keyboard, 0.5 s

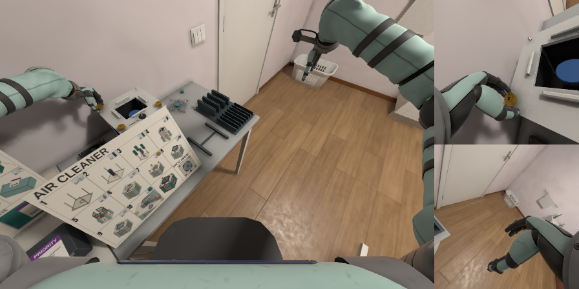R 322 293 518, 0 100 -3, 54 3 84, 69, tips 12 -2 104, 18 80 105, 3 80 105. L -499 432 491, 0 100 -1, 22 -1 -98, 35, tips 12 -16 105, 17 -64 105, 4 -63 105. Base. Head 0 52. Camera 619, 0 82 57, 100 0 0

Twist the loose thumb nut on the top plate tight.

R> d1 L> r1 q21 x1 index 0 1 0
